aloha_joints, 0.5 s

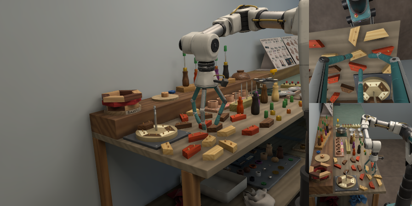R joints 101 31 -107 116 -92 79 -141, 395 -51 89, 7 -6 -100, 69 72 0, 59, tips 0 -36 200, 31 18 199, -30 18 199. Torso joints 382. Base. Camera -88 832 403, 62 -75 -22, -78 -62 -7
[1.769, 0.541, -1.869, 2.031, -1.603, 1.380, -2.466, 0.34, 0.000, -0.036, 0.200, 0.031, 0.018, 0.199, -0.030, 0.018, 0.199, 0.382, 0.000, 0.000, 0.000]

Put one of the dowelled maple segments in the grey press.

[1.744, 0.445, -1.940, 2.293, -1.792, 1.368, -2.340, 0.34, 0.000, -0.036, 0.200, 0.031, 0.018, 0.199, -0.031, 0.018, 0.199, 0.378, 0.000, 0.000, 0.000]
